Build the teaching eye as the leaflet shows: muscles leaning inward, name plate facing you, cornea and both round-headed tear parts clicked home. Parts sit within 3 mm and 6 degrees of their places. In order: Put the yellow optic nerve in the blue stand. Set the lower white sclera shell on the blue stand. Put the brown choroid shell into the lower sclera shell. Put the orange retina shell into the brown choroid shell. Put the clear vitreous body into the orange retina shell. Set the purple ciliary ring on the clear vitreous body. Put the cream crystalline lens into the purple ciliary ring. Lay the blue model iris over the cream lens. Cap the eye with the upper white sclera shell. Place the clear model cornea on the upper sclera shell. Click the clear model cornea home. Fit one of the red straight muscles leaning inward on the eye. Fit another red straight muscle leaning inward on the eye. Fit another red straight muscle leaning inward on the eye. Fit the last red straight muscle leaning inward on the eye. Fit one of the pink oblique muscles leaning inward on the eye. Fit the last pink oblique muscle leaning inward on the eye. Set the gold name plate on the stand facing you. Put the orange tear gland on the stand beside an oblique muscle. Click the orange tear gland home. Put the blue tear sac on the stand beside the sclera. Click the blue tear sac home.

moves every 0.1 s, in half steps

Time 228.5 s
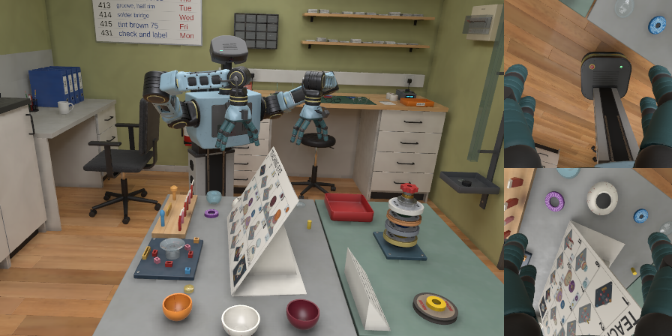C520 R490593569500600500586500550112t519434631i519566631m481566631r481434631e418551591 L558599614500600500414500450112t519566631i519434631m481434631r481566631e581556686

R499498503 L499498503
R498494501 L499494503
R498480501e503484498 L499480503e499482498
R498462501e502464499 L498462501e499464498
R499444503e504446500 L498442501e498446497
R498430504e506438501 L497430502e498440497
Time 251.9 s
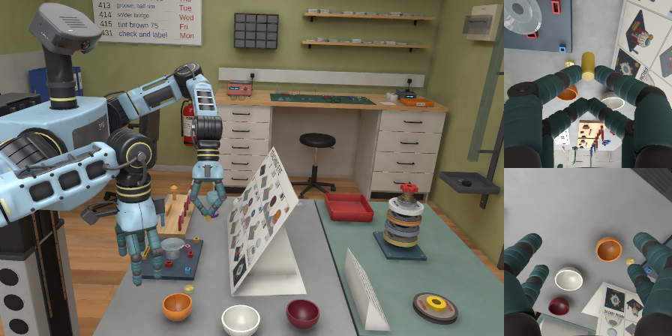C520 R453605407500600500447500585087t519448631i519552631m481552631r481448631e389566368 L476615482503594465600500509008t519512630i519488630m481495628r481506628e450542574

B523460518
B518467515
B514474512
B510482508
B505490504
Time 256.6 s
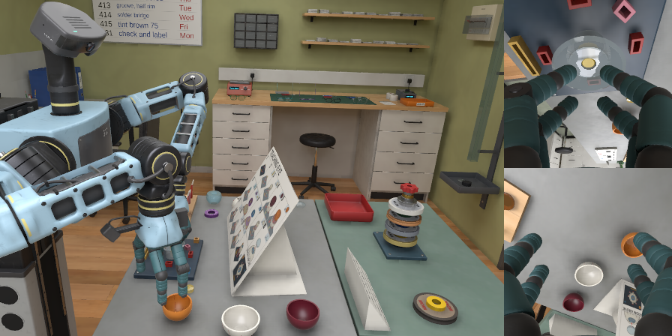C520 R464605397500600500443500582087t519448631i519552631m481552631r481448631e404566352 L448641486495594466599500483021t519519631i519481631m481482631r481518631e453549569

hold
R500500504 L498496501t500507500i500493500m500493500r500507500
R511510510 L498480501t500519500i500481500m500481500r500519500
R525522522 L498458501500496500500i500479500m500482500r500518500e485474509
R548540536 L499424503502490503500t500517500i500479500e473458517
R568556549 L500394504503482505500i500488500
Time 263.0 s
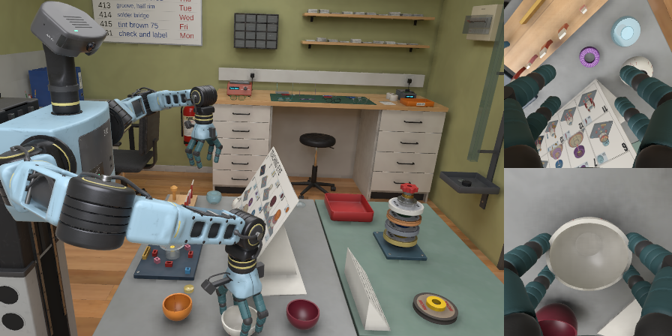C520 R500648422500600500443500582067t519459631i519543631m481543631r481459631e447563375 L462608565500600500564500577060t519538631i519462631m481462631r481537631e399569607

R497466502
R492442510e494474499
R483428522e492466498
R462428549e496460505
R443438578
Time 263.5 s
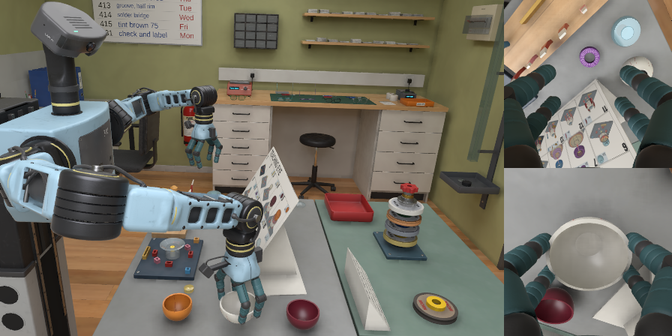C520 R499640424500600500443500582067t519459631i519543631m481543631r481459631e446558374 L462608565500600500564500577060t519538631i519462631m481462631r481537631e399569607

R424458601
R415476614
R411486621
R409490623e539482558
R406488622e541480569
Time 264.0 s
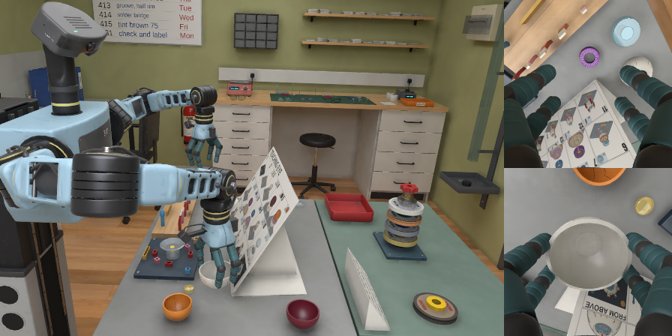C520 R483633446501600499443501582067t519459631i519543631m481543631r481459631e451554381 L462608565500600500564500577060t519538631i519462631m481462631r481537631e400569607

R406486622e541480578
R405486620e540480588
R403486621e539482596
R402488620e535484605
R403490617e530486609
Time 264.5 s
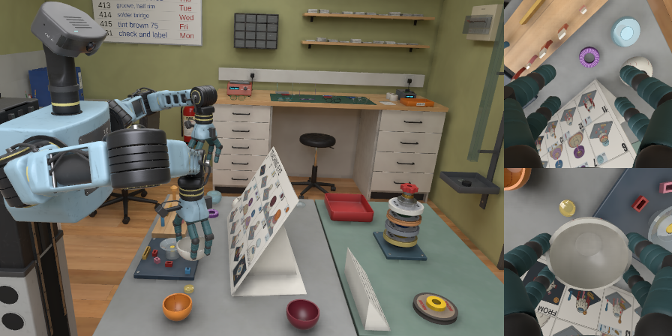C520 R467631467501600499443501582067t519459631i519543631m481543631r481459631e458549398 L462608566500600500564500577060t519538631i519462631m481462631r481537631e400569607

R407496612
R414502600
R432512580
R450518557
R470516531
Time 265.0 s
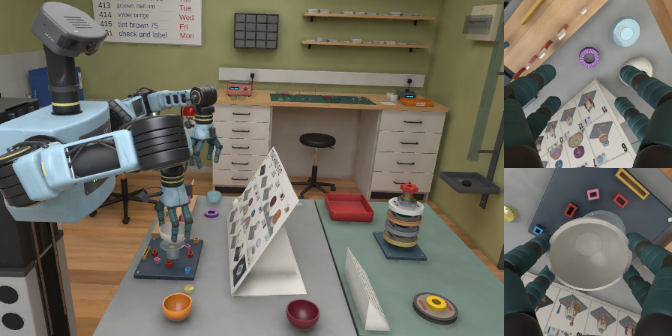C520 R451631487500600499443501582067t519459631i519543631m481543631r481459631e462549417 L462608566500600500564500577060t519538631i519462631m481462631r481537631e400569607

R485510514
hold
hold
hold
R496504498
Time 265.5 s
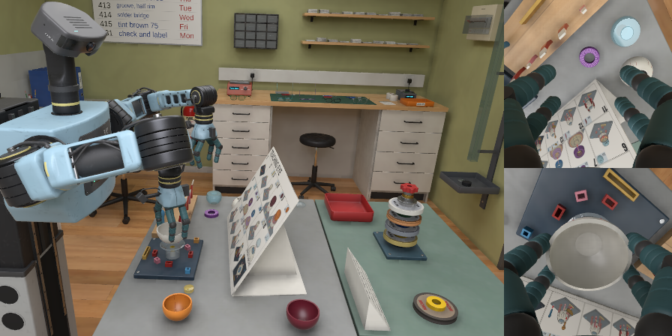C520 R449633489500600500443500582067t519459631i519543631m481543631r481459631e462550419 L462608566500600500564500577060t519538631i519462631m481462631r481537631e400569607

R496510498
R496516498
R498520497
R499520498
R499518498t500508499i500487499m500487499r500512499
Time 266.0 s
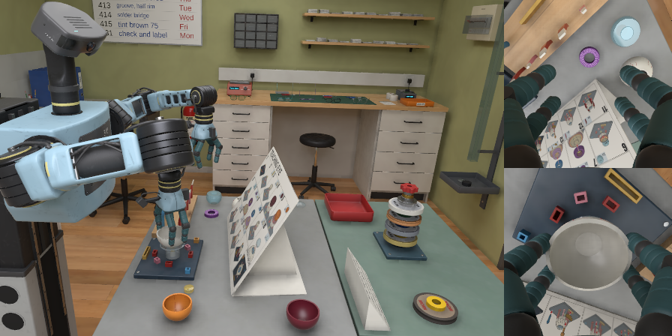C520 R449636489500600500443500582067t519459631i519543631m481543631r481459631e463551420 L462608566500600500564500577060t519538631i519462631m481462631r481537631e400569607

Rt500503500i500496500m500496500r500504500
Rt500499500i500501500m500501500r500499500
Rt500497500i500503500m500503500r500497500
Rt500495500i500505500m500505500r500495500
Rt500491500i500508500m500507500r500492500
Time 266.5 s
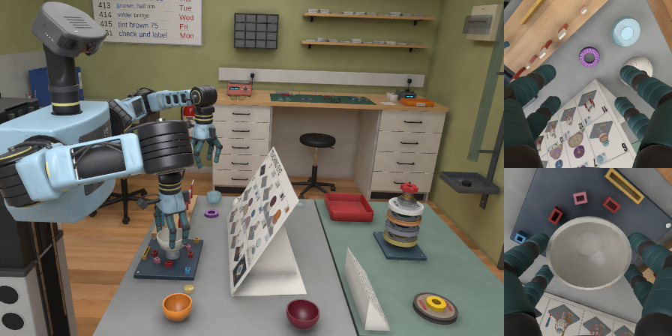C520 R449637489500600500443500582076t519455631i519547631m481547631r481455631e463552420 L462608566500600500564500577060t519538631i519462631m481462631r481537631e400569607

Rt500494500i500505500m500505500r500494500
R499500498i500502500m500502500r500497500
Ri500499500
Rm500499500
hold
R496500498
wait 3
R499478498
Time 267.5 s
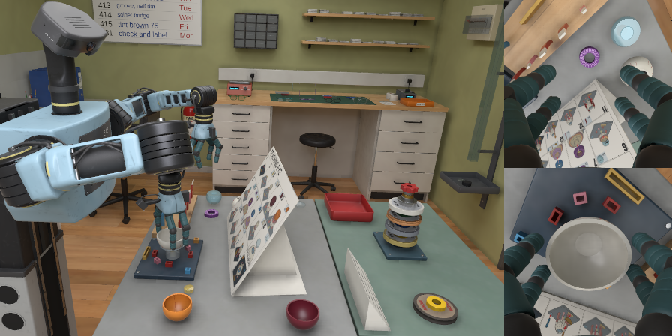C520 R449637489500600500443500582083t519450631i519550631m481550631r481451631e463552420 L462608566500600500564500577060t519538631i519462631m481462631r481537631e400569607

R500458493t500501500
R509440469t500505500i500494500m500494500r500506500e489466455
R520438433500502500500t500503500i500497500m500497500r500502500e482464422
R536454391500504500500t500505500i500493500m500493500r500507500e473472380
R545476357t500499500i500501500m500501500r500499500e462488352
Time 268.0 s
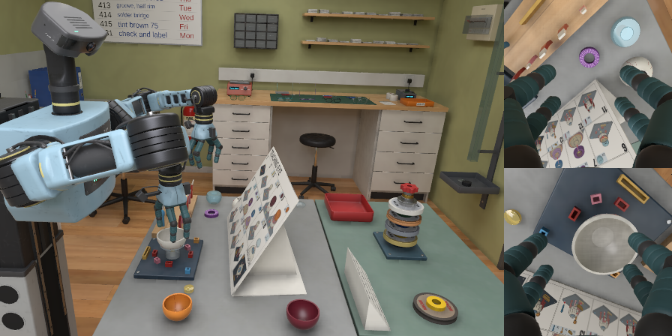C520 R451628482500600500444500583075t519454631i519546631m481546631r481454631e460547410 L462608566500600500564500577060t519538631i519462631m481462631r481537631e400569607

R556496336500506500500t500499500i500501500m500501500r500499500e448506337
R563510329498506501500e435518338
R574516331498508501500e425524353
R585518337498508501500
R600518346497508499500
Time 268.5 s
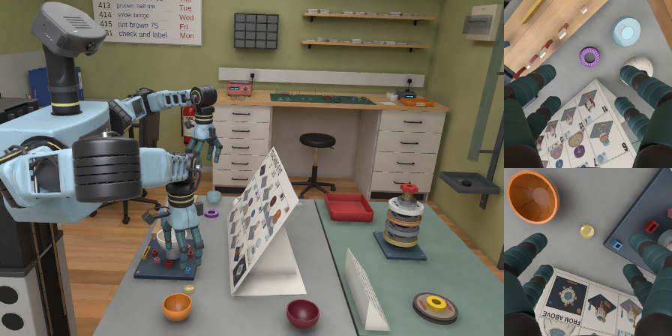C520 R463629454500600501447499585077t519453631i519546631m481546631r481453631e449550380 L462608565500600500564500577060t519538631i519462631m481462631r481537631e399569607

R613518357497508499500
R632516375497508499500
R648516397497508499500e502518496
R665514428499508498500e533512531
R675512455499508498500
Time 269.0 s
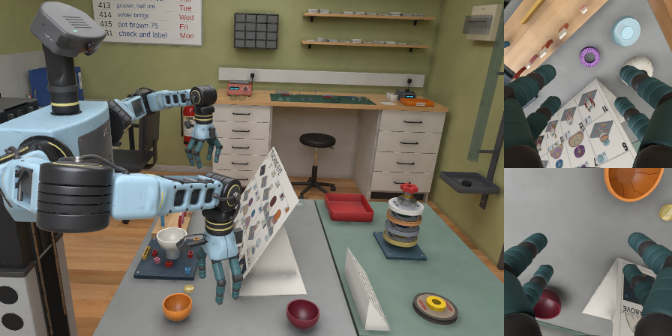C520 R490632429499600501452499587077t519453631i519546631m481546631r481453631e443555372 L462608565500600500564500577060t519538631i519462631m481462631r481537631e399569607

R682510481498506497500
R681510500498506497500
R667512511498506497500e584542627
R649514516e571548633
R613518515e552544618
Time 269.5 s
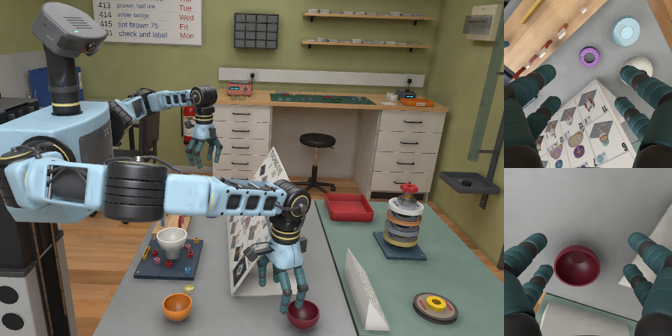C520 R521634427498600500455499589077t519453631i519546631m481546631r481453631e458561392 L462608565500600500564500577060t519538631i519462631m481462631r481537631e399569607

R580520511500502496500
R546516506
hold
hold
hold
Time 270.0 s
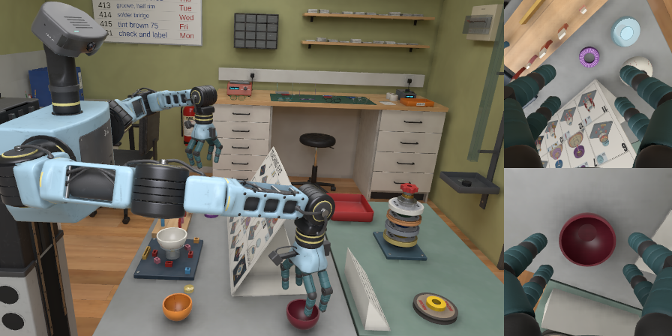C520 R534637429499600500456500590077t519453631i519546631m481546631r481453631e463567405 L462608566500600500564500577060t519538631i519462631m481462631r481537631e399569607

hold
hold
R497516499
R497530499
R498544501
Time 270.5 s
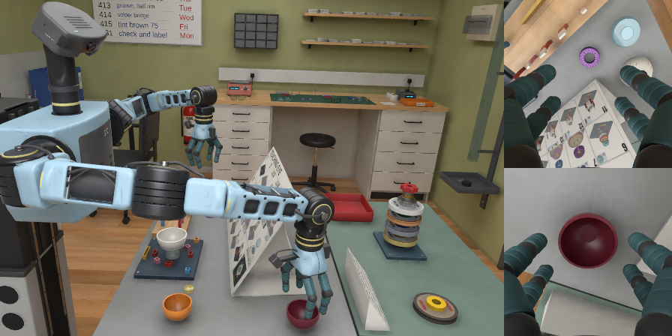C520 R534640429500600500456500590077t519453631i519546631m481546631r481453631e463568405 L462608566500600500564500577060t519538631i519462631m481462631r481537631e399569607

R498548501
R499544498501500497500
R497534499
R498520497
R496510498
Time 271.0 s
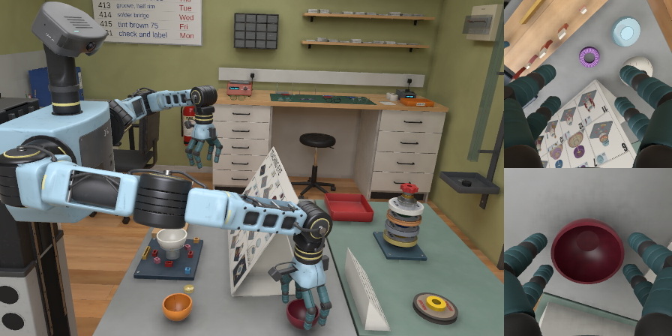C520 R535647430501600500456500590077t519453631i519546631m481546631r481453631e463572406 L462608565500600500564500577060t519538631i519462631m481462631r481537631e399569607

hold
Rt500506500i500496500m500495500r500504500
hold
Rt500506500i500496500r500504500
Rt500505500i500496500m500495500r500504500
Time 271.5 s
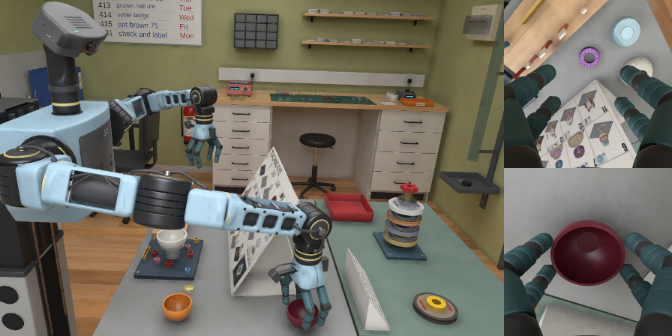C520 R534647429501600500456500590067t519460631i519543631m481542631r481457631e463572406 L462608565500600500564500577060t519538631i519462631m481462631r481537631e399569607

Rt500505500i500495500m500495500r500505500
Rt500505500m500495500
Rt499500500i500495500m500501500r500505500
Ri500501500m500501500r500505500
Rt500504500i500496500m500495500r500504500
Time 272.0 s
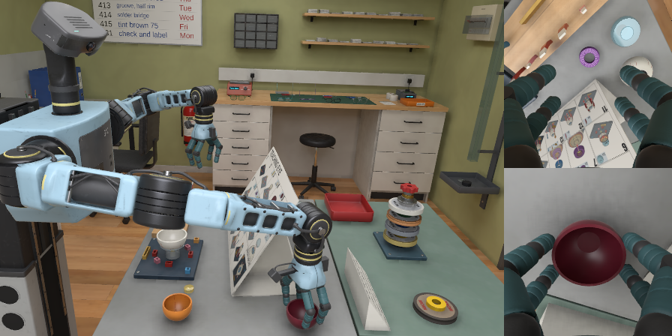C520 R534647429501600500456500590063t518462631i519541631m481541631r481461631e463572406 L462608565500600500564500577060t519538631i519462631m481462631r481537631e399569607

Rt500509499i500489499m500487499r500510499
Rt500512499i500481498m500480498r500516498
Rt500512499r500516498
Rr500516498
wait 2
R497482499
R497462499
R497432499
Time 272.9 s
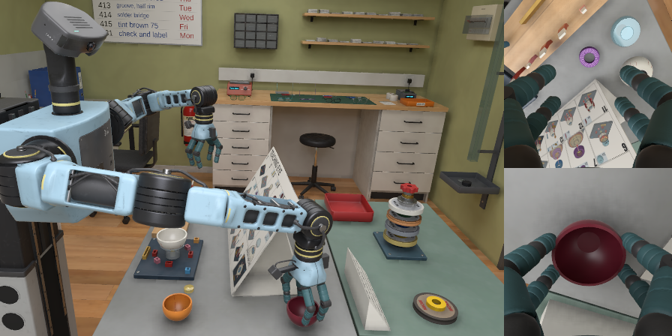C520 R535644430501600500456500590059t519463631i519539631m481539631r481462631e463571406 L462608565500600500564500577060t519538631i519462631m481462631r481537631e399569607

R494408499
R487380498e491432478
R471364499
R442366501
R409384502
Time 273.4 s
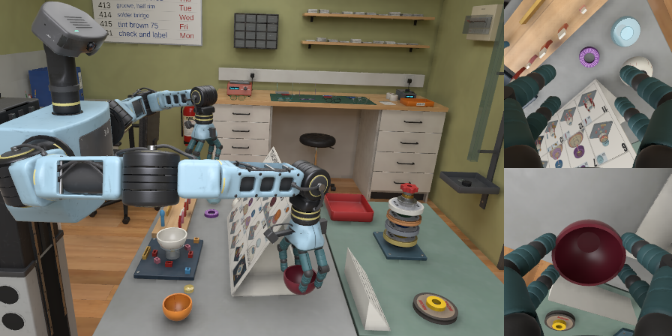C520 R530622430501600500456501590059t519463631i519539631m481539631r481462631e461559399 L462608566500600500564500577060t519538631i519462631m481462631r481537631e399569607

R377422503e443436404
R355458505e434450402
R341488514
R338504523
R341512540
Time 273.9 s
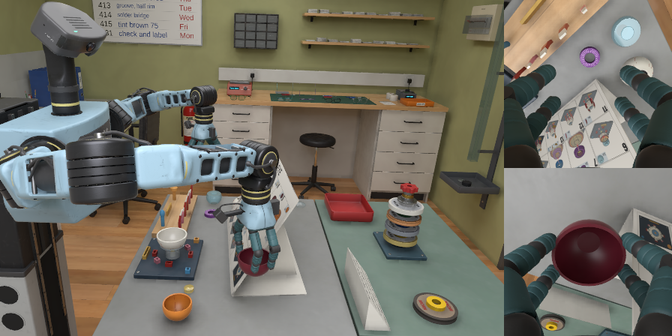C520 R503615432502600500456501590059t519463631i519539631m481539631r481462631e449549381 L462608565500600500564500577060t519538631i519462631m481462631r481537631e399569607

R346514556e466488465
R355512574e485484491
R362510588e501476513
R370508602
R379510613
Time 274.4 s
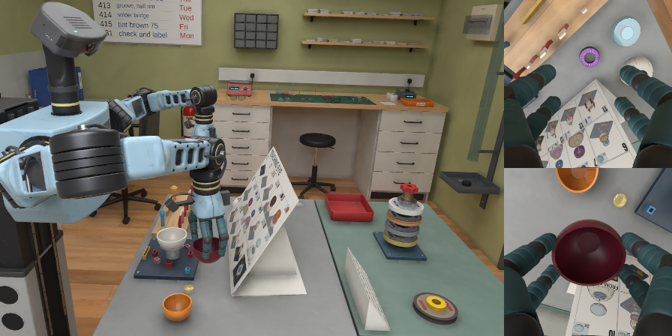C520 R477617448502600500456501590059t519463631i519539631m481539631r481462631e445546378 L462608565500600500564500577060t519538631i519462631m481462631r481537631e400569607

R389514621
R397518625
R403522631e554484617
R409526634e551486631
R417526632
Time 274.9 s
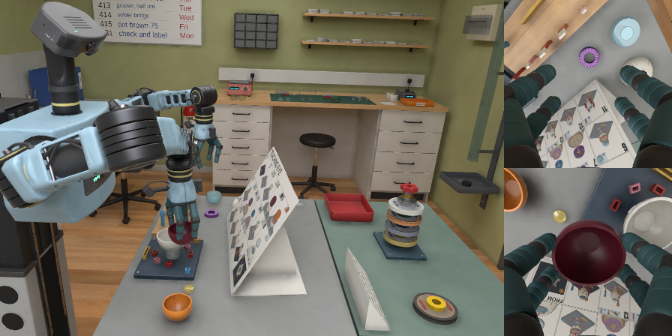C520 R459621472502600499456502590059t519463631i519539631m481539631r481462631e455541397 L462608565500600500564500577060t519538631i519462631m481462631r481537631e400569607

R425526622
R437522600
R452518574
R467512546
hold
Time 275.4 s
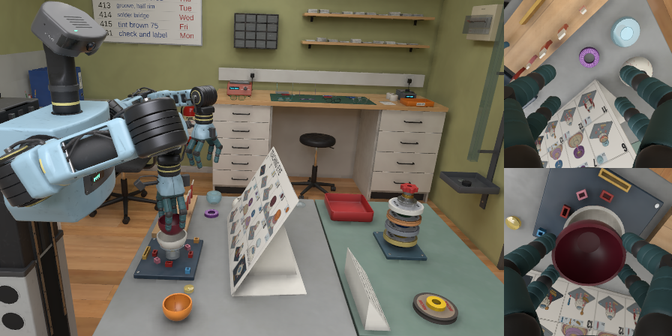C520 R449624489501600499456501590059t519463631i519539631m481539631r481462631e459542417 L462608566500600500564500577060t519538631i519462631m481462631r481537631e400569607

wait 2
R497500499
hold
R497502499
R499510498
R499520498
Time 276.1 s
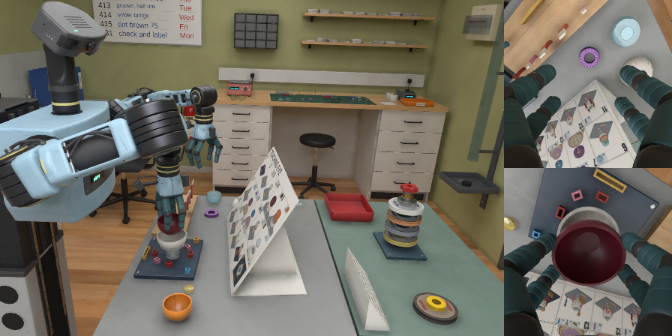C520 R448625489501600500456500590059t519463631i519539631m481539631r481462631e460543419 L462608566500600500564500577060t519538631i519462631m481462631r481537631e400569607

R499534498e503510512
R499546498
R499544498
R499538498t500508499i500487499m500486499r500512499
Rt500503500i500496500m500495500r500504500
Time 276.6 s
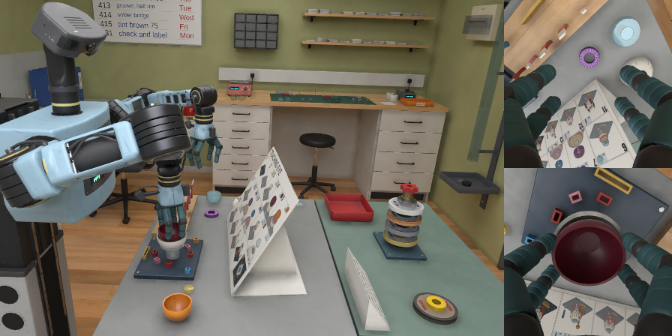C520 R449632489501600500456500590059t519463631i519539631m481539631r481462631e461546421 L462608566500600500564500577060t519538631i519462631m481462631r481537631e400569607

Rt500499500i500501500m500501500r500499500
Rt500497500i500503500m500503500r500497500
Rt500495500i500505500m500505500r500495500
Rt500493500i500505500m500505500r500494500
Rt500495500i500502500m500502500r500496500
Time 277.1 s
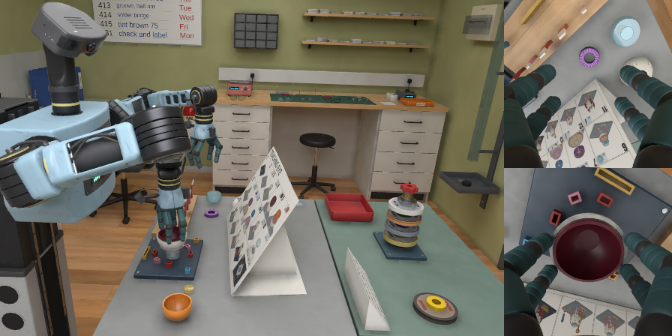C520 R449634489501600500456500590070t519458631i519544631m481544631r481457631e461546421 L462608566500600500564500577060t519538631i519462631m481462631r481537631e400569607

Rt500498500
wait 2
R498482497
R499464491t500501500
R508448467t500505500i500494500m500494500r500506500
R515448434t500501500i500500499m500500499r500500499
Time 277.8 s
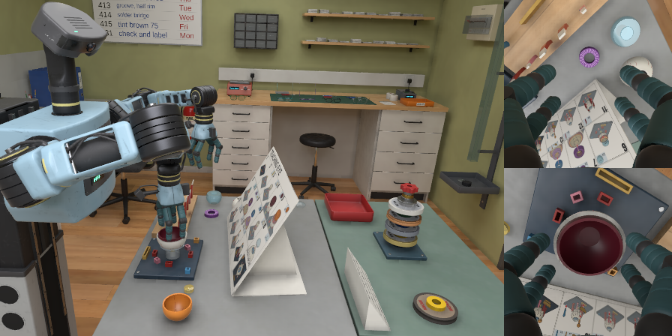C520 R449630488501600500456500590070t519457631i519543631m481543631r481456631e460545419 L462608566500600500564500577060t519538631i519462631m481462631r481537631e400569607

R525468393t500505500i500493500m500493500r500507500e477480387
R532492362t500499500i500501500m500501500r500499500e468492362
R536510341e454504347
R534518331e439518340
R533524329e423528343
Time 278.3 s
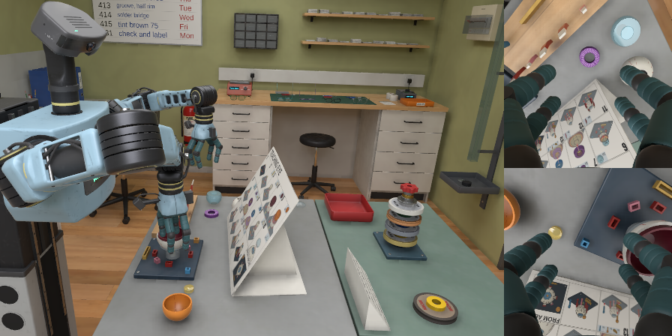C520 R456627464501600501456499590068t519458631i519542631m481542631r481458631e454543393 L462608565500600500564500577060t519538631i519462631m481462631r481537631e399569607

R531528335e413538352
R529534350e414550372
R526538371e421564396
R520542403e442564430
R514542435e463558452
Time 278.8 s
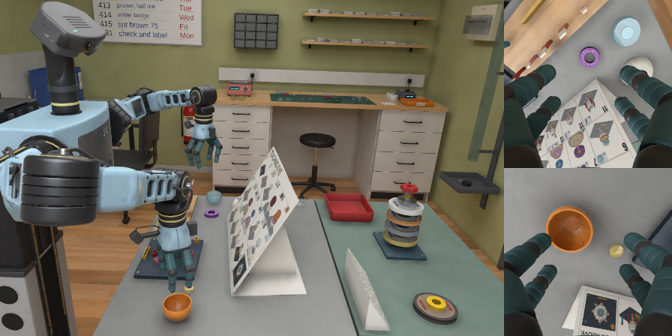C520 R462634437501600502456499590069t519457631i519542631m481542631r481458631e438553368 L462608565500600500564500577060t519538631i519462631m481462631r481537631e399569607

R507530462e482540478
hold
R500508493498500501500
R498502497
hold
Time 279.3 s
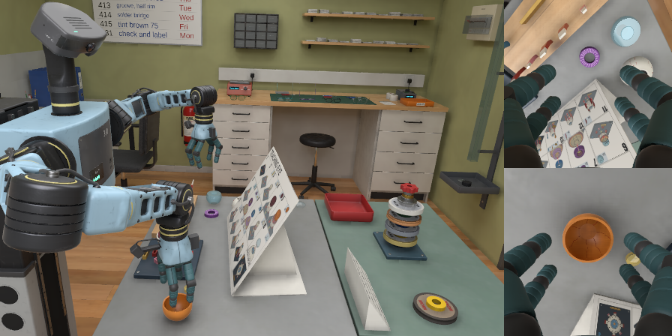C520 R463637432500600500456500590069t519458631i519542631m481542631r481458631e436558365 L462608565500600500564500577060t519538631i519462631m481462631r481537631e400569607

hold
R497514499
R498530501
R498544501
R498548501
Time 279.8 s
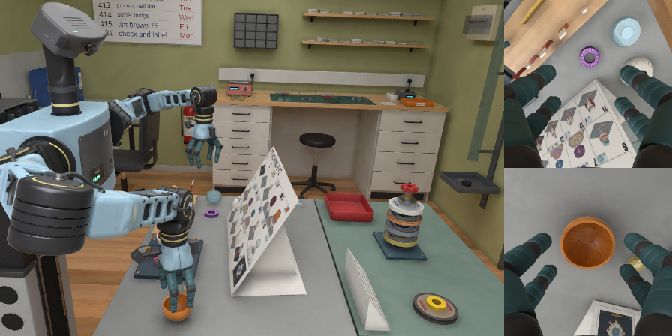C520 R463641433500600500456500590069t519458631i519542631m481542631r481458631e437559366 L462608565500600500564500577060t519538631i519462631m481462631r481537631e400569607

R497542499
R497534499
hold
hold
hold
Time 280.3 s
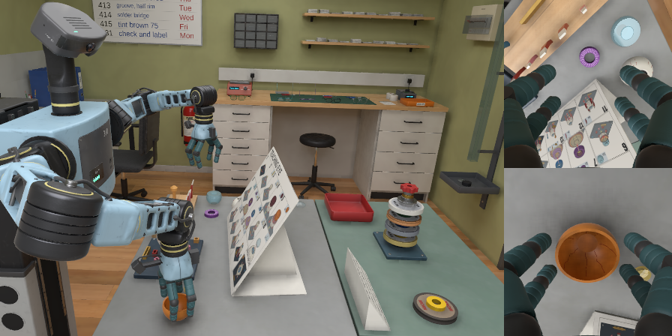C520 R463647433500600500456500590069t519458631i519542631m481542631r481458631e439562367 L462608565500600500564500577060t519538631i519462631m481462631r481537631e400569607

Rt500505500i500495500m500496500r500505500
R499500498
Rt500505500m500496500
Rt500505500i500495500m500495500r500505500
Rt500505500i500495500m500495500r500505500
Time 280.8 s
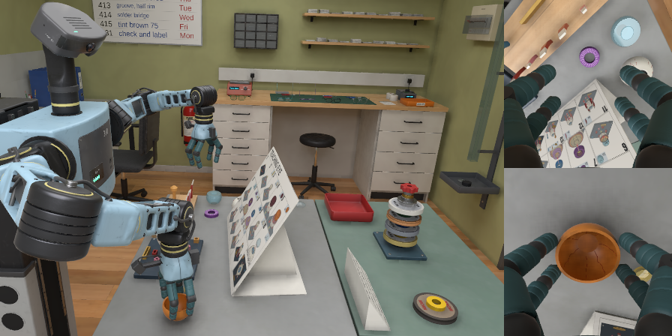C520 R463647433500600500456500590058t519463631i519537631m481538631r481462631e439562367 L462608565500600500564500577060t519538631i519462631m481462631r481537631e400569607

Rt500505500i500495500m500495500r500505500
Rt500501500i500495500m500500499r500505500
Rt500502499m500496499r500504499
Rt500507499i500490499m500489499r500510499
Rt500511498i500484497m500482497r500516497
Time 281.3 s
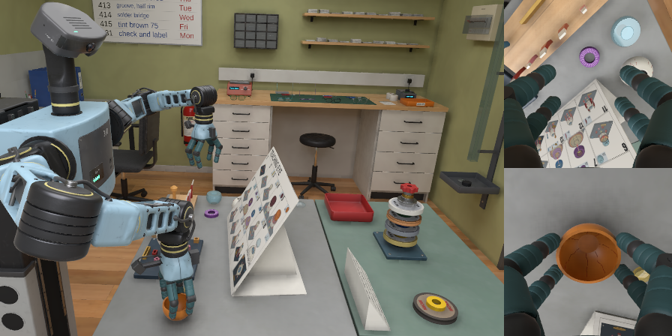C520 R463647433500600500456500590051t519467631i519534631m481535631r481466631e439562367 L462608565500600500564500577060t519538631i519462631m481462631r481537631e400569607

Rt500511498i500482496m500482497r500517496
hold
hold
R497484499r500517497
R497466502
R495440510
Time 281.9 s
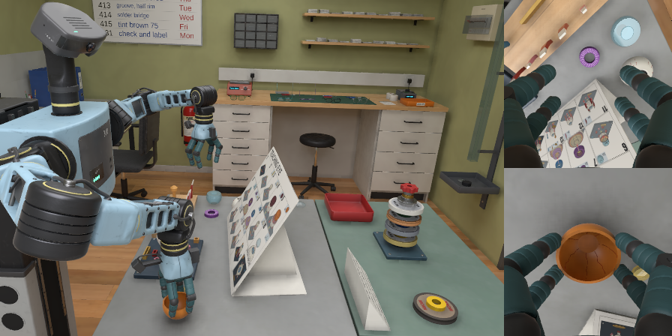C520 R463646433500600500456500590049t519468630i519533631m481535631r481467631e438561366 L462608565500600500564500577060t519538631i519462631m481462631r481537631e400569607

R491422524
R484414557
R477416587
R469426616
R466434632500500500500
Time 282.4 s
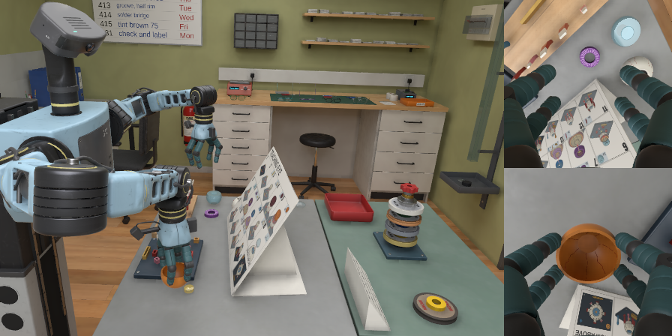C520 R460631444500600500456500590049t519468630i519533631m481535631r481466631e443554372 L462608565500600500564500577060t519538631i519462631m481462631r481537631e400569607

R463442641
R462448644e572458632
R459454646e562464641
R459462646e550470645
R459476639e538482641
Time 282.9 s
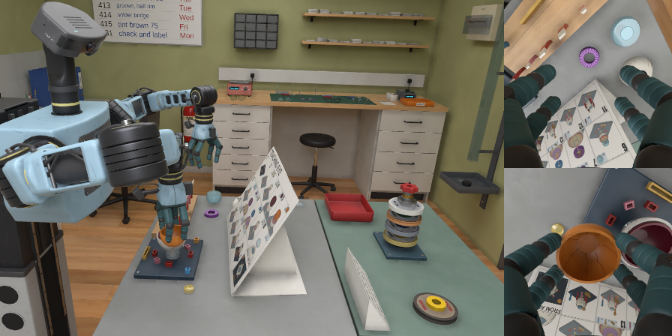C520 R453621471501600499456501590049t519468630i519533631m481535631r481466631e457547397 L462608566500600500564500577060t519538631i519462631m481462631r481537631e400569607

R463492626e529494630
R472512595e520506601
R481526561e513514567
R490526530
hold
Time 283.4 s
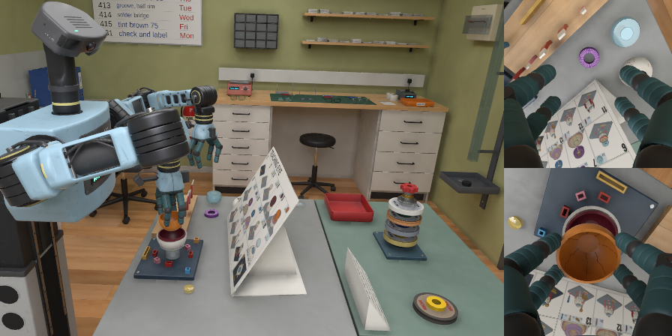C520 R449622489500600499456501590049t519468630i519533631m481535631r481466631e461547416 L462608566500600500564500577060t519538631i519462631m481462631r481537631e400569607

R497508502
hold
hold
hold
R497508499
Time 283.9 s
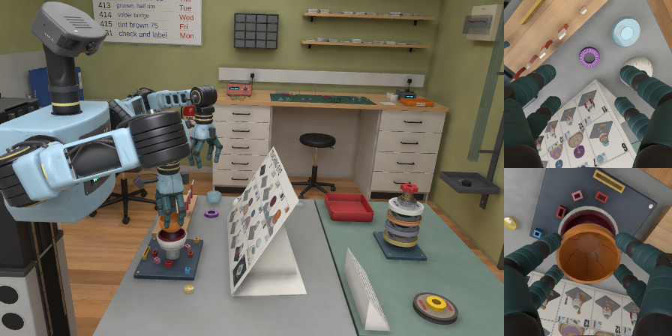C520 R448623489500600500456500590049t519468630i519533631m481535631r481466631e461547417 L462608566500600500564500577060t519538631i519462631m481462631r481537631e400569607

R499520498
R499536498
R498546497
R497544499
R496536498t499507499i500488498m500487498r500513498
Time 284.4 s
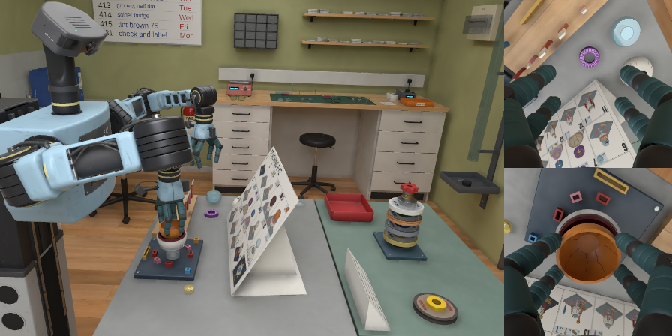C520 R448630489500600500456500590049t519468630i519533631m481535631r481466631e462550418 L462608566500600500564500577060t519538631i519462631m481462631r481537631e400569607

R497522499t500502500i500496500m500496500r500504500
R498512497t500499500i500501500m500501500r500499500
Rt500497500i500503500m500503500r500497500
Rt500495500i500505500m500505500r500495500
Rt500493500i500506500m500506500r500494500
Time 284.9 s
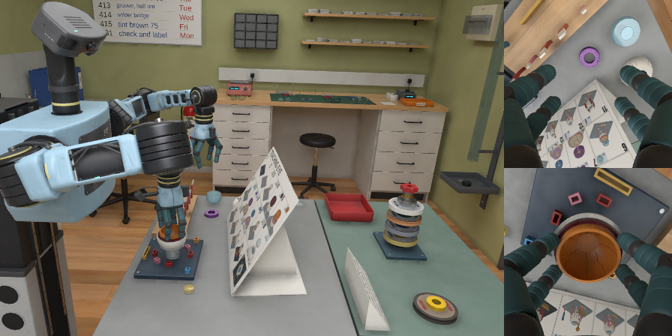C520 R448633489500600500456500590056t519464631i519536631m481538631r481463631e463552419 L462608566500600500564500577060t519538631i519462631m481462631r481537631e400569607

Rt500495500i500504500m500503500r500496500
Rm500501500r500498500
Rm500499500
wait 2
R499478494 L500512507
R500458486t499506501i500495500m500494500r500506500 L504528518
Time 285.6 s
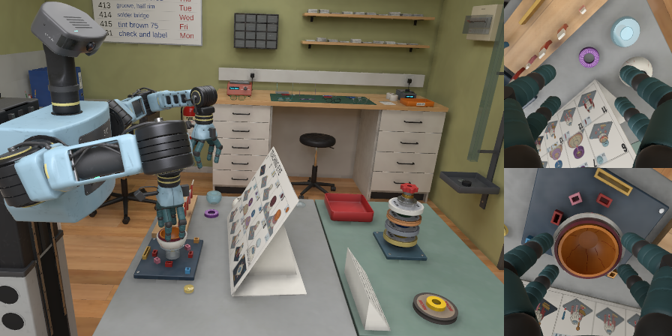C520 R448631489500600500456500590064t519460631i519540631m481540631r481460631e463552418 L462609566500600500564500577060t519538631i519462631m481462631r481537631e399569607

R505438455500498500500t499512501i500488500m500488500r500512500e485466446 L509550537
R511430420500494500500t500512500m500488500r500512500 L513570551
R517434379500492500500t500512500i500488500m500488500r500512500 L518588564
R523442347500488500500t500505500i500492500m500491500r500508500 L520602570
R524452327498488501500t500504499i500493499m500494499r500506499e422498318 L520602570
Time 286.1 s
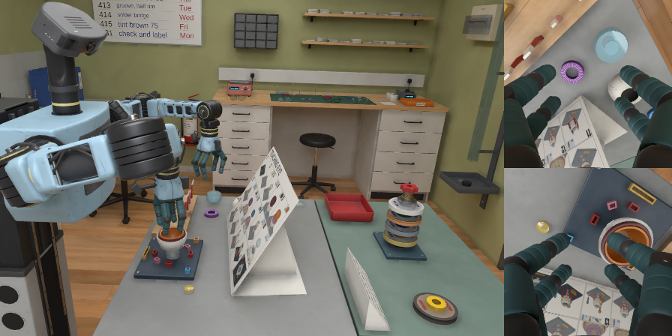C520 R452619471501600501452499588034t519475631i519525631m481525631r481475631e458546400 L466624577500600499564501577060t519538631i519462631m481462631r481537631e396573607

R524458318498486501500t500505500i500495500m500496500r500505500e399512318 L516596563e491500501
R524462315498484501500t500504499i500495499m500495499r500505499e378524331 L511578548
R523464316498484501500t500507498i500489497m500489497r500510497 L506560532
R523466316498484501500t500502499i500497499m500497499r500503499 L502536518
R524466315497484499500t500505499i500493498m500494498r500507498 L500518507
